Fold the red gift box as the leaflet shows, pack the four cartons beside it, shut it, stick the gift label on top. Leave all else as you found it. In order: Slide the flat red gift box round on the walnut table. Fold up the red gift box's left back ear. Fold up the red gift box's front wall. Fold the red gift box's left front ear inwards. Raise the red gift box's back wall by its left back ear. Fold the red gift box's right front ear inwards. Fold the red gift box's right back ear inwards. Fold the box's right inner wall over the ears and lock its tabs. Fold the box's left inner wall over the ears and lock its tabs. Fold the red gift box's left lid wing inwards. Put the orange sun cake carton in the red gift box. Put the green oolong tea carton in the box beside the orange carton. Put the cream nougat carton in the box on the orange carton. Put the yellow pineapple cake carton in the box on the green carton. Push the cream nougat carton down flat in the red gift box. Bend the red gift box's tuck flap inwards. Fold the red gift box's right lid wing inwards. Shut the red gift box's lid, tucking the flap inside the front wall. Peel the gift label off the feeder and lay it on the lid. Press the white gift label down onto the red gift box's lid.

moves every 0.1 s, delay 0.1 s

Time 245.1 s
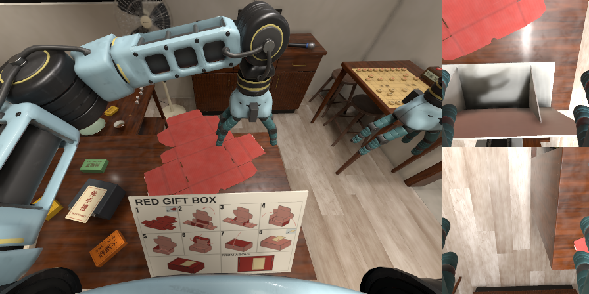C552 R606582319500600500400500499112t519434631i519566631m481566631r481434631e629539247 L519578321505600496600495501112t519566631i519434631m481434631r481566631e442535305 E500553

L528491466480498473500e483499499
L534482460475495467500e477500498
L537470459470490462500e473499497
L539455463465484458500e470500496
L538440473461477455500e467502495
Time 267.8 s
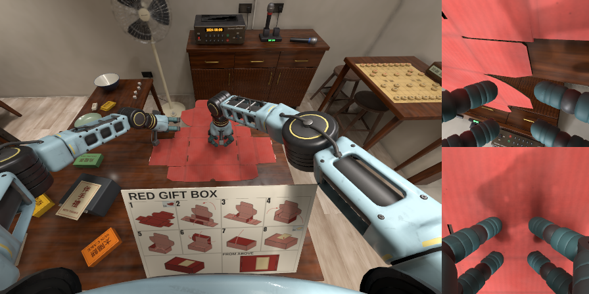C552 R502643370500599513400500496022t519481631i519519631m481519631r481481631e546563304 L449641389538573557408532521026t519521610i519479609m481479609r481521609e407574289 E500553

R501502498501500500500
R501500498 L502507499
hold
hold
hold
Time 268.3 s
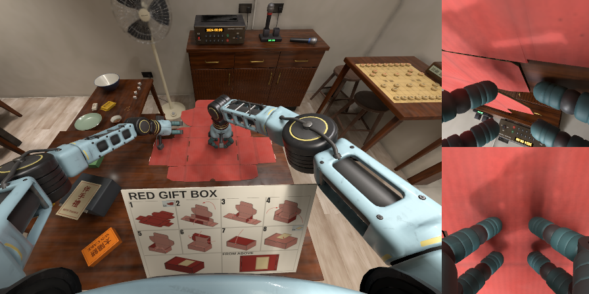C552 R502644370500599514400500496022t519481631i519519631m481519631r481481631e546563304 L449646391538570561408531522025t519520609i519479609m481479609r481521609e409577290 E500553

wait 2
R501501498
R501503498
R501506498
R501508498 Lt500502501
R501511498
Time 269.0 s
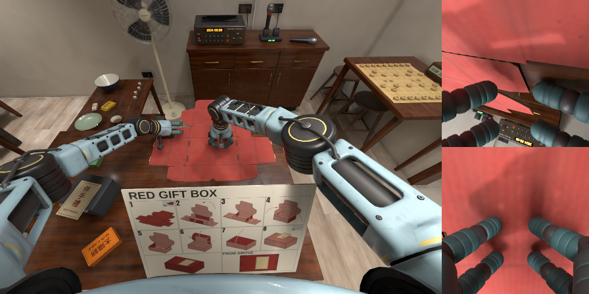C552 R502644370500599514400500496022t519481630i519519630m481519631r481481631e545564304 L449646391538570561408531522025t519520609i519479609m481479609r481521609e409577290 E500553

R501512498t499499501i500501501
R501513498m500499500r500501500
R501514498t500503500i500494499m500493498r500507498
Rt500507498i500488496m500486495r500514495
R501515499t500510497i500484495m500484494r500516494 Lt500501501
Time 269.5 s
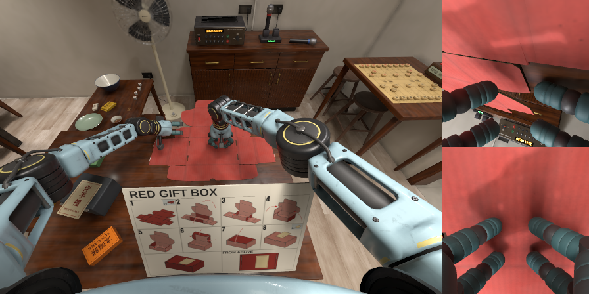C552 R502645371500599513400500497021t518481630i519519630m481514629r481486629e543566304 L449646392538570561408531522026t518521609i519479609m481479609r481521609e409577291 E500553

Ri500485496m500489496r500511496
Rt500506500i500493499m500497499r500503499
R496512498t500502502i500502502m500503502r500497502
Rt500492505i500514505m500513504r500487504
Rt500491505i500516505
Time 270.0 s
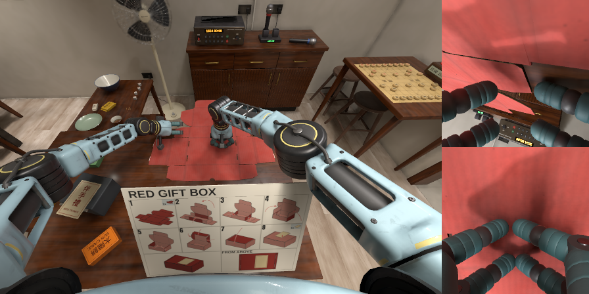C552 R503645371501599513400502496004t518486627i519507627m481510628r481490628e542566304 L449646392538570561408531522026t518521609i519479609m481479609r481521609e409577291 E500553

Rt500490506i500518505m500510503r500490503
Rt501491505i500518505 L501501501
R498514499t501491505i500517505 L505502502
R499516499t501491504i500516504 L509502503500501500500
Rt501490504i500516504 L512502503
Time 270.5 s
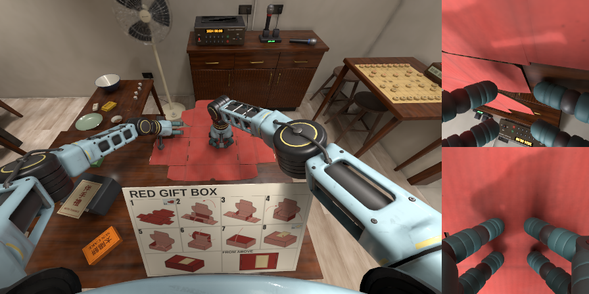C552 R503645371501599513400502496017t518483630i519516630m481519631r481481631e542566304 L450646392538570561408531522026t518521609i519479609m481479609r481521609e410577292 E500553

Rt501490504i500517504 L513502502
Ri500517504 L512502502
Rt501489504i500518504 L512502502
hold
Rt501488504i500518504
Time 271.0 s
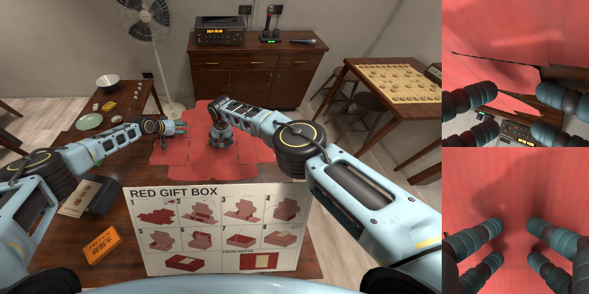C552 R503645371501599513400502496020t518482631i519518630m481519631r481481631e542566304 L454645393538570560408531523027t518523609i519479609m481479609r481521609e412577293 E500553

hold
L507503502t500498501
Rt502489503
Ri500518504 Lt500497501
Rt502488503 L507503502t500496501
hold
Lt501495501e502494504
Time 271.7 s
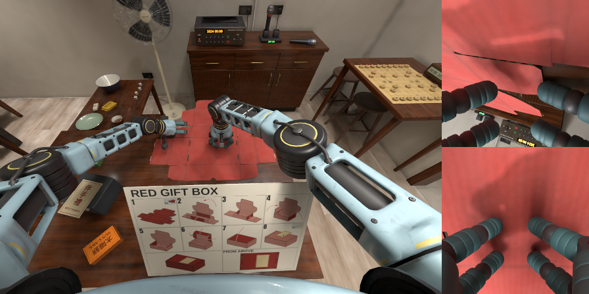C552 R503644371501599513400501496021t518481631i519519631m481519631r481481631e543566304 L454645393538570560407530523028t518523610i519479609m481479609r481521609e412577293 E500553

L508503502e502486508
Rt502488503i500519504 Lt500495500e504480512
Rt502488503 Lt500494500e505479512
Le508479513
Lt500494499e509482512
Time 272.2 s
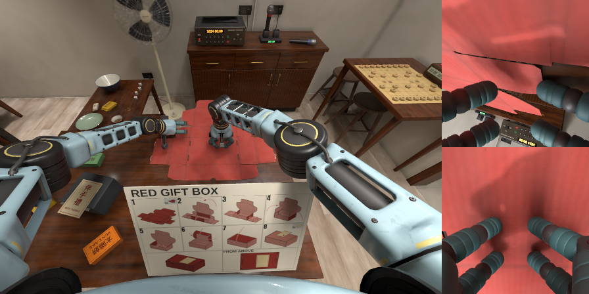C552 R503644371501599513400501496022t519481631i519518631m481519631r481481631e543566305 L454645393538570560408530523027t519523611i519479609m481479609r481521609e413569297 E500553

Ri500520504 Lt500493498e509484510
Le509488508
Le509490507
Rt502488502i500521503
R501517499 Lt499493498
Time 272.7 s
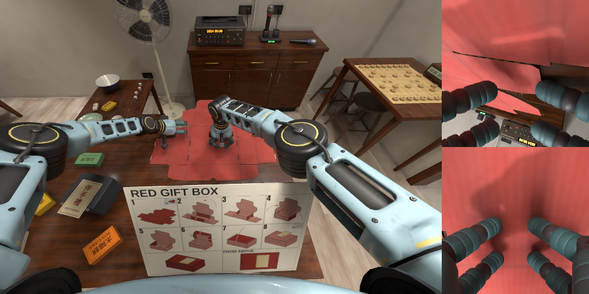C552 R503644371500599513400501496022t519481631i519519631m481519631r481481631e543566304 L454645393538570561408530523027t519522610i519479609m481479609r481521609e416563300 E500553

hold
Lt499493497
Ri500522504 Lt500493497
hold
Lt500493497
Rt501489503i500523504
L510502500
L510501500t500493497
L511499500
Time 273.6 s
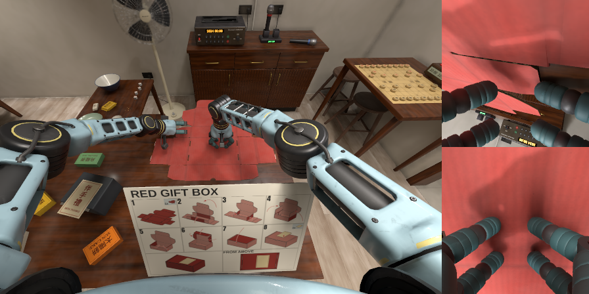C552 R503645371500599512400501496023t519480631i519518630m481519631r481481631e543566304 L454646393538570561408530523026t518522609i519479609m481479609r481521609e416563300 E500553

Ri500524504 L510496500
L510493500t500492497
Rt500490503 L510491500498499499500t500491496
Ri500525504 L511489500
L513487500t500490495
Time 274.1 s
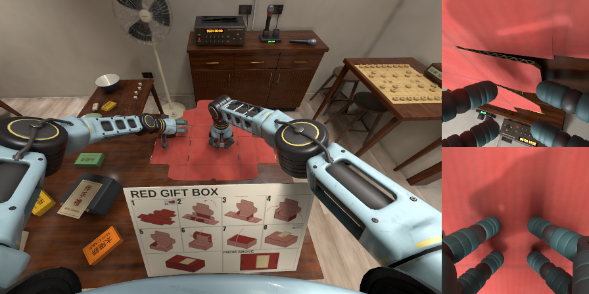C552 R503645371500599512400501496023t519480631i519518630m481519631r481481631e543566304 L455643393538570560407530523027t518523610i519479609m481479609r481521609e416559301 E500553

L515486500
L517486500498500498500e501490502
Ri500526504 L519487500t500490495e502491502
Rt500490504 L521489500497500498500e504492502
Rt500491504 L518490501e506491504
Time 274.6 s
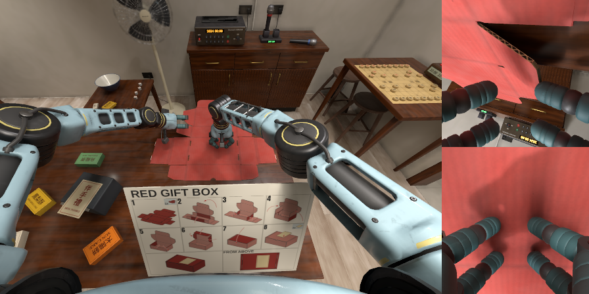C552 R503644371500599512400501496023t519480631i519519631m481519631r481481631e543566304 L459637393539571559408531523021t519517607i519479609m481479609r481521609e417554302 E500553

L509489502t500498499e501490500
L501489501e496491498
R499517499t500487503 L493491501t500501500e491496496
L484498501t500503501e486505493
L479509500501500500500t500504502
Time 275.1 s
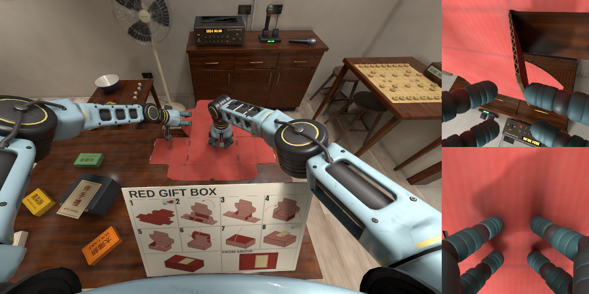C552 R503644371500599512400501496023t519482632i519521632m481519631r481481631e542566304 L460632393539571558408532522019t519514606i519479609m481479609r481521609e414552302 E500553

Rt499487502i500523503 L477522500t500505502
L479530501502500500500t500504502
Ri500522503 L484534501502500500500t500503501
L490531500
L498522500
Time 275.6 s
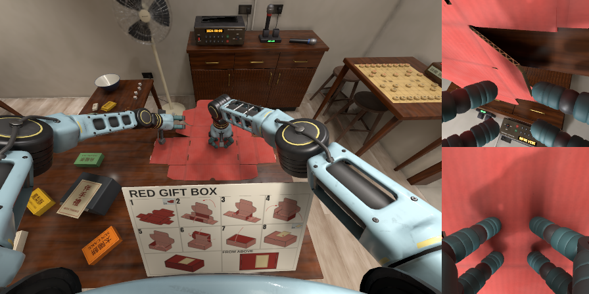C552 R502644371500599512400500497024t519480631i519520631m481519631r481481631e543565304 L452640393539570559408532523025t519520609i519479609m481479609r481521609e411563298 E500553

L506513501
L515506502
L521499502499500500500
Rt500489502 L524489503495500500500
L524481503491500500500
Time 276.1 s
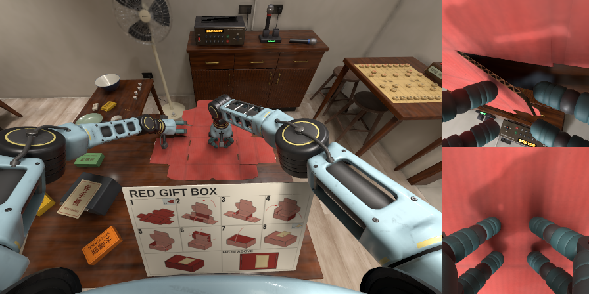C552 R502644371500599512400500497024t519480631i519520631m481519631r481481631e543566304 L455644393539570560408532523025t519521609i519479609m481479609r481522609e414563300 E500553

Rt500490502 L529477503489500500500
L529477503489500501500
L532481503490500500500
L536487503492500500500
Rt499491503 L538495503r500504503
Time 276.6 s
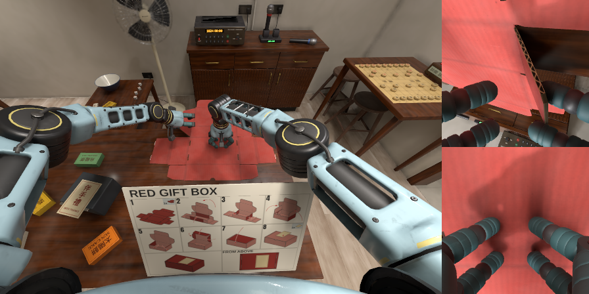C552 R502644371500599512400500496024t519479631i519519631m481519631r481481631e543566305 L466636393539577550408534519029t519524610i519479609m481479609r481517606e422556304 E500553

L539503503497500500500t500498499i500504498m500504498r500500502
Rt499492502 L537512503t500492496i500511494m500511494r500495498
L536519503499499499500t500489494i500515490m500515490r500493494
Rt500492502 L536528503t500491496i500509495m500509495r500499496
L525527503t500501502i500491504m500491504r500512504
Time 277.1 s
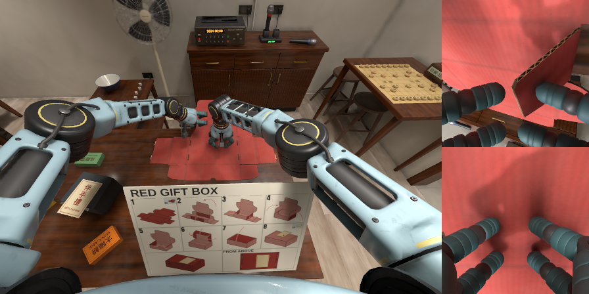C552 R502644371500599512400500497024t518479631i519520631m481519631r481481631e543565305 L480638394539579547408534518013t519519607i519490603m481490603r481509603e433560307 E500553

Rt500492502 L514520501i500488507m500488507
L506512501t500504503
Lt500503502
Lt500503502r500502501
Ri500521504
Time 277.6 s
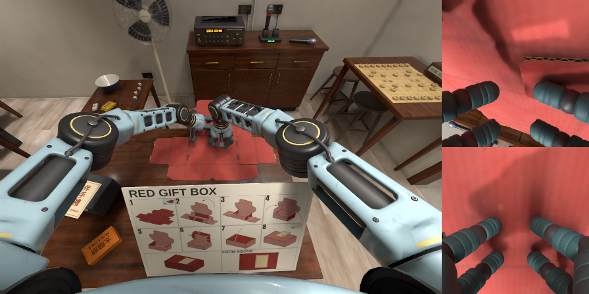C552 R502644371499599512400500496025t518480631i519521631m481519631r481481631e543566305 L484643394539579547408535517025t519521609i519480609m481480609r481521609e437564306 E500553

Rt500492503 L500501502
L500491502499500500500
L499477502t500502501
L499463502498500500500
Ri500520503 L498455500497501500500
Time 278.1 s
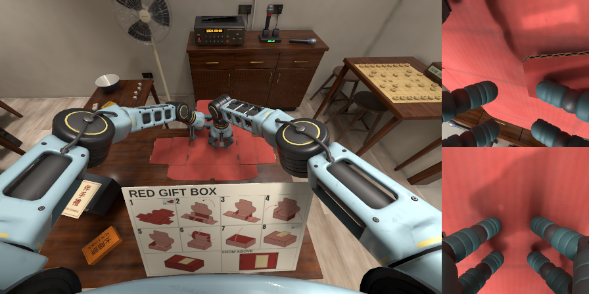C552 R502644371499599512400500496024t519480631i519521632m481519631r481481631e543565305 L484637394539579547408535516027t519523610i519479609m481479609r481521609e434559307 E500553

Rt500492502 L494458487499508506500t500499499
L489464470501517513500t500498499e463460493
L483474452504527521500e455462488
L479483441506534526500e450470482
Ri500519503 L477488435507538529500e454474480
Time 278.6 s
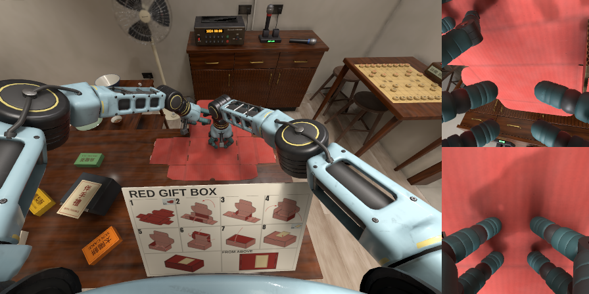C552 R502644371499599512400500496024t519480631i519521631m481519631r481481631e542566304 L479624381533585541409517539026t519521610i519479609m481479609r481521609e421544304 E500553

L477491432508539530500e457480478
L478493431508540531500e461484477
Ri500519503 L480496431508540531500e467487478
L489503433506539531500e478495485
Ri500518503 L500512436505537530500e492500495
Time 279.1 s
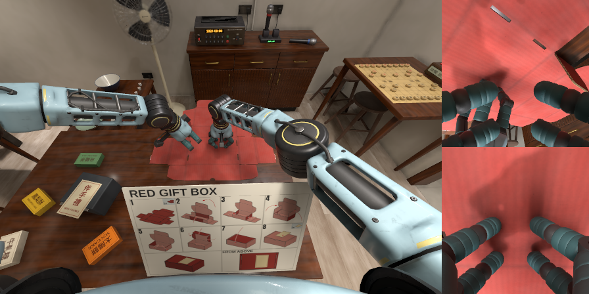C552 R502644371500599512400500496024t518480631i519520631m481519631r481481631e543566305 L471621354517591538443478579025t519521610i519479609m481479609r481521609e406537295 E500553

L512521442503534528500e512501508
Rt500493502 L520527448502531526500
L522533456501526522500
L520538465501520517500e533519520
L514541476500513511500e523530515
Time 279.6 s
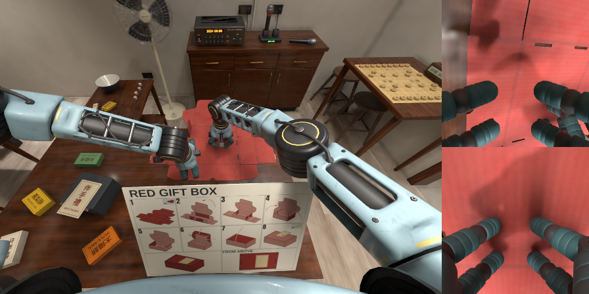C552 R502644371499599512400500496024t518480631i519521631m481519631r481481631e542566304 L477632333501593538490463592025t519521610i519479609m481479609r481521609e414539301 E500553

Ri500517503 L508541485e512533509
L503531493e508524505
L501519497e504514502
hold
Ri500516504
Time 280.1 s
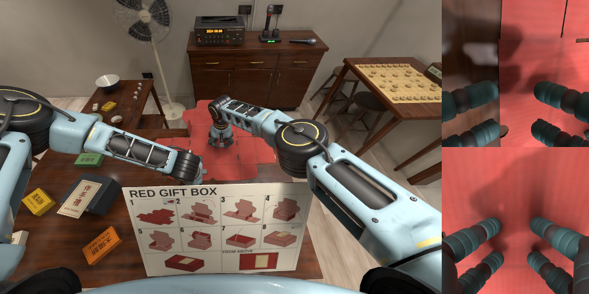C552 R502644371500599512400500496024t518480631i519521631m481519631r481481631e542566304 L479643329499593538497462593025t519521610i519479609m481479609r481521609e418548303 E500553

Rt500493502
L500501502
hold
Rt500494502
L500502503
L500502505
hold
Ri500516504 L501502503
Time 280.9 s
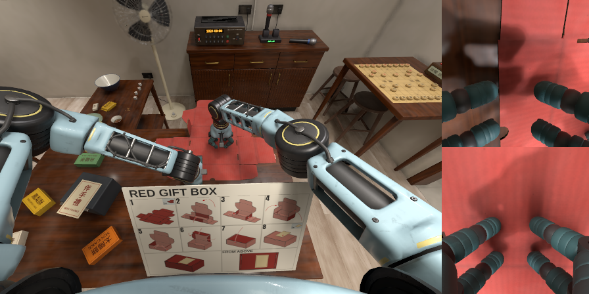C552 R502644371499599512400500496024t518480631i519520631m481519631r481481631e543566305 L479643330499593538497462593025t519521610i519479609m481479609r481521609e418548303 E500553

hold
Ri500515503
Rt500495502
L500501502
Le503495501
Le513482504
L501501501e524469506
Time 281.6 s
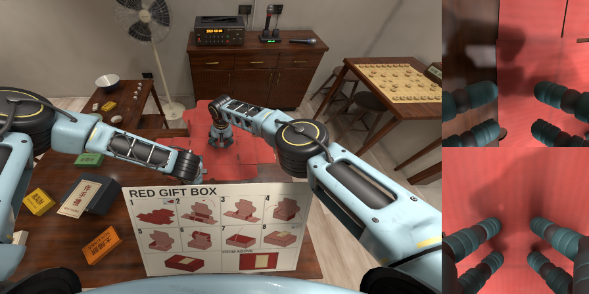C552 R502644371500599512400500496024t518480631i519521631m481519631r481481631e543566305 L479643330499593538497462593025t519521610i519479609m481479609r481521609e419547304 E500553

Le536460507
Ri500514504 Le540461505
L499500502e531469502
Rt501495502 Le518481500
hold
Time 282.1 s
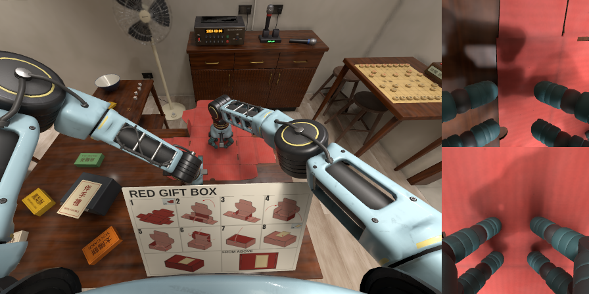C552 R502644371499599512400500496024t518480631i519521631m481519631r481481631e542566305 L479643330499593538497462592025t519521610i519479609m481479609r481521609e431534306 E500553

Ri500513503
hold
hold
L499511502500501500500e495513502
Ri500512503 L498520503e490524503
L498522507e490527503
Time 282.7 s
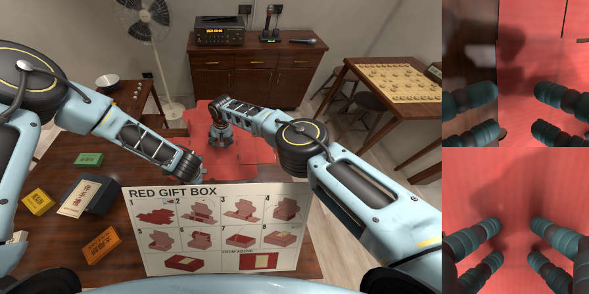C552 R502644371499599512400500496024t519480631i519521631m481519631r481481631e542566305 L479644330499593538497462593025t519521610i519479609m481479609r481521609e430536306 E500553

L499517510e492522502
L500509513e491515500
Rt500495501 L500505513e493511500
Ri500511503 Le493507499
hold
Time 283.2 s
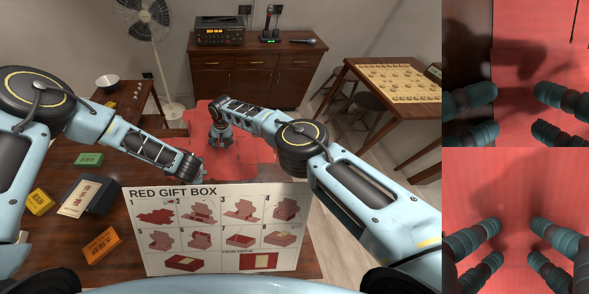C552 R502644371499599513400500496024t519480631i519521631m481519631r481481631e542566305 L478649333499593537498463593027t519521610i519478609m481478608r481521609e428543306 E500553

Rt500496502
Lm500502501
Li500502501
R500517500 L499503507m500503501
Ri500510504 Li500503501
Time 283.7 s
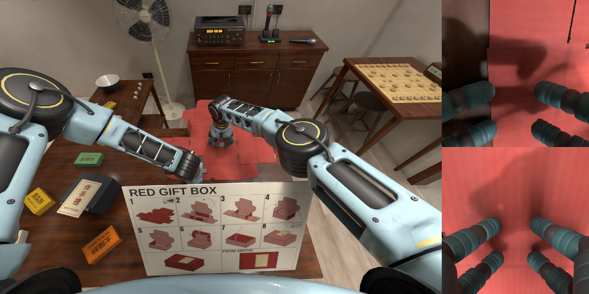C552 R502644372499599513400500497024t518480631i519521631m481519631r481481631e543566305 L478649333500593537498463593028t519521610i519477609m481477609r481521609e427542307 E500553

Lm500504501
Rt501496502 Li500504501
R500518500
Ri500510503 L500504509m500505500e497505500
L500502509i500504500m500505500e494506499
L499500509e493507499
Rt501497501 L499497509i500505500e492506498
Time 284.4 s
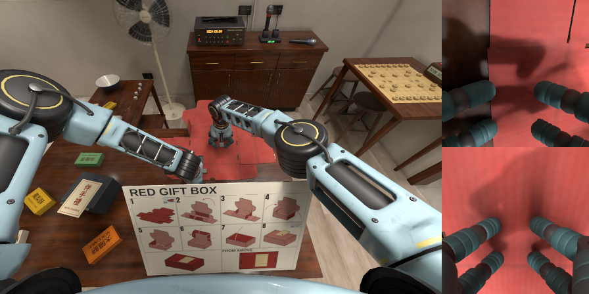C552 R502644372499599513400500496024t519480631i519520632m481519631r481481631e542566305 L478648334499593537498463593028t519521610i519477610m481477610r481521609e425544307 E500553

L499494510i500506499m500506499e492502498
Ri500509503 L500491510m500508498e490501497
L500488511i500508497m500509497e491499497
Ri500509503 L501485513i500508496m500510496e488500496
L501483515i500509495m500510495e486503495
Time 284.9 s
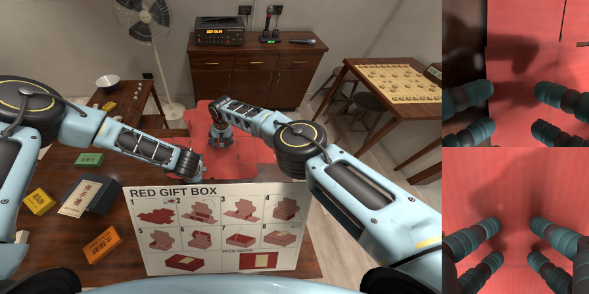C552 R502644372499599513400500496024t519480631i519520631m481519631r481481631e542566305 L478646334499593537498463593029t519521610i519476612m481475612r481521609e422545305 E500553

L501482518m500511495e486506495
Rt500498501 L501483520i500510494m500511494e486507495
L501485521m500512494e489504496
L501489521i500509495e495503498
L501491517
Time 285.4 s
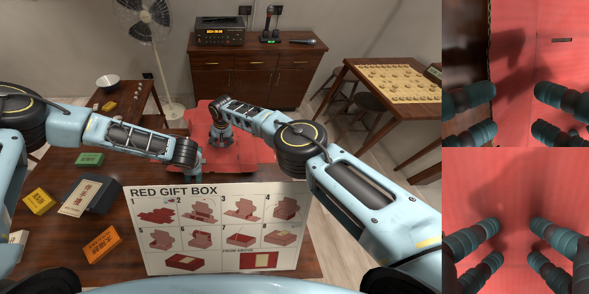C552 R502644372499599514400500497024t519480631i519520631m481519631r481481631e542566305 L478638338500593537498463593025t519521610i519480608m481480608r481521609e416546303 E500553

L501492510
Rt500499501 L501496499i500502501m500504501
L501502485i500496503m500497503
R501517498i500508503 L501512477i500494503m500493503
L501525476i500494503m500493503
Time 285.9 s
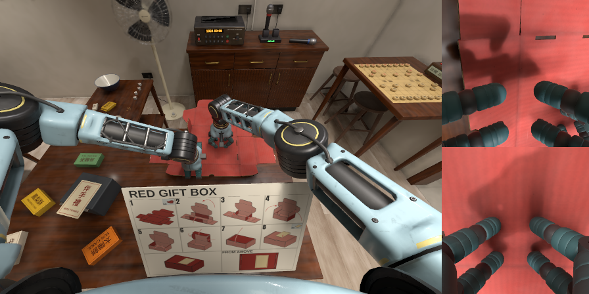C552 R502644371499599512400499497024t519480631i519521631m481519631r481481631e542566304 L478636337499593538498462593021t519521610i519484607m481486607r481521609e415546302 E500553

R500516498 L501533480i500496502m500495502
L501536486m500497501
L500530493
Rt500499502 L500520500
Ri500507503 L500510508
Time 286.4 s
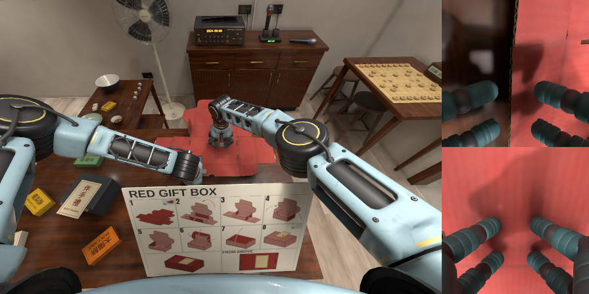C552 R502644371499599513400499497024t519480631i519520631m481519631r481481631e543566304 L478647330499593538497462593025t519521610i519479609m481479609r481521609e417553303 E500553

L500504516
L500497521
Ri500506502 L500489522
L500481522
L500476521
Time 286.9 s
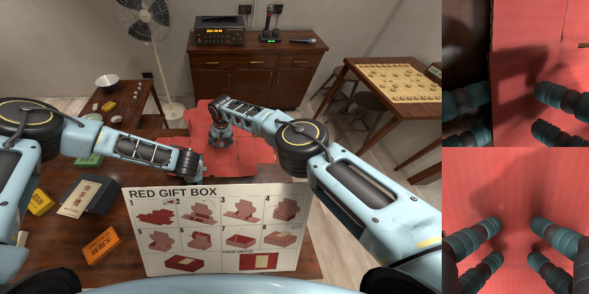C552 R502644371500599513400500497024t519481631i519521631m481519631r481481631e542566304 L478647336499593538498462593026t519521609i519479609m481479609r481521609e418552303 E500553

Ri500505502 L500474524
Rt499498501 L500476527
L500480531i500501499e503488501
Ri500504502 L499486534m500503499e508491503
L499492536i500503498
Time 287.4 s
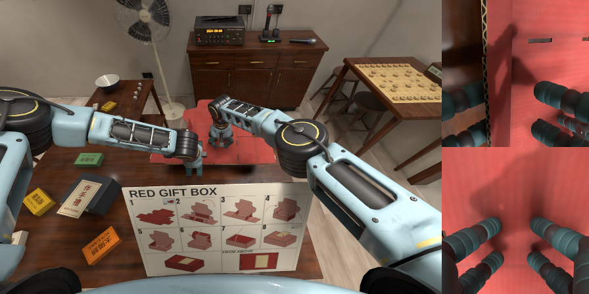C552 R502644371500599513400500497024t518480631i519521631m481519631r481481631e542566304 L478638346499593538498462593028t519521609i519477610m481476610r481521609e418547303 E500553

L499499537m500504498
Ri500504502 L499506537m500505498
L500512536
L500513529i500503499m500506498
Ri500503502 L500510519m500506498
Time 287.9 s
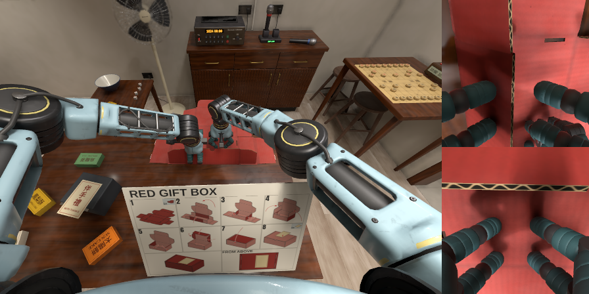C552 R502644371500599513400500497024t518480631i519521631m481519631r481481631e542566304 L478639359499593537498463593026t519521609i519479608m481477609r481521609e423550305 E500553

Rt500499501 Li500500501
Li500499501m500505499
R500517499 Lm500505499
Ri500503502
Rt501499501
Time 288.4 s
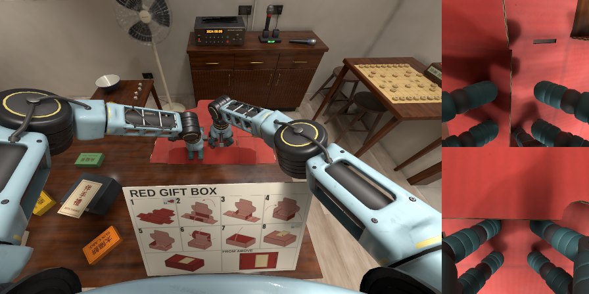C552 R502645372500599513400500497024t518480631i519521631m481519631r481481631e542566305 L478640362500593537498463593026t519521609i519479608m481479608r481521609e424550306 E500553

Ri500502502 L499503505t500505501i500495503m500500502r500505502
L497493506500500500500t500516511i500479514m500485515r500518513
L495482507t500524520i500463524m500470526r500527522
L491474507t500537519i500452517m500456521r500537519
L486472506500498499500t500529512i500469510m500466514
L477477504500493498500t500518503i500485501m500480503r500519503
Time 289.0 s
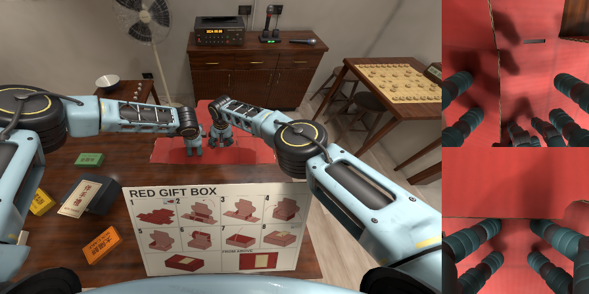C552 R502644371500599513400500496024t518480631i519520631m481519631r481481631e542566304 L476633363500593537498463593096t519553630i519440631m481446632r481551630e420547304 E500553

Ri500501502 L467483500500487495500t500508500i500498501r500510501e472487487
L459489499500482493500r500505500
L454493498500479492500
L453495497500478492500i500501500m500505502
L453496496500478492500
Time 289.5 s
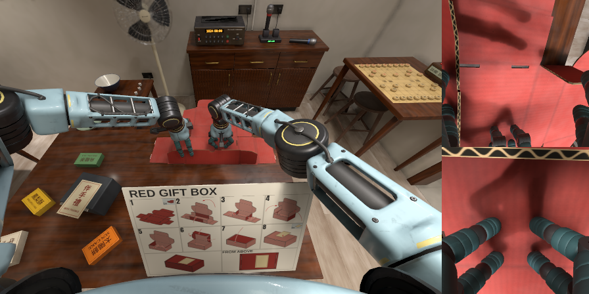C552 R502644371500599513400500496024t518480631i519520631m481519631r481481631e542566304 L462626363500593538477463590112t519566631i519433631m481431631r481566631e408543298 E500553

L453497496499478492500m500506501
L453497497499478492500
Rt501500501 L453497497499478492500m500506500e472500476
Ri500501502 L453496497500478492500m500505500e473499474
L454497497500478492500e475500474
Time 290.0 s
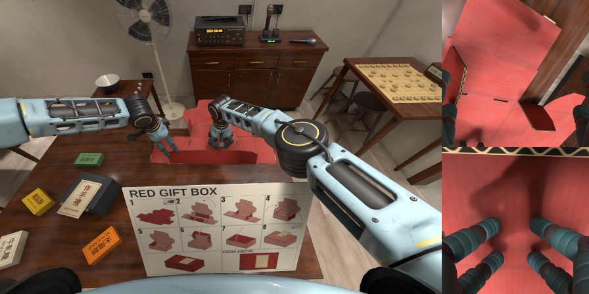C552 R502644371500599513400500496024t518480631i519520631m481519631r481481631e542566304 L444625361500593537447468579112t519566631i519434631m481436632r481566631e396543288 E500553

L455499497500479492500m500499500e477501474
Rt501501501 L459506497500481492500m500497499
L466515497500484494500m500496499
L477525497499489496500
Rt501501500 L488530496
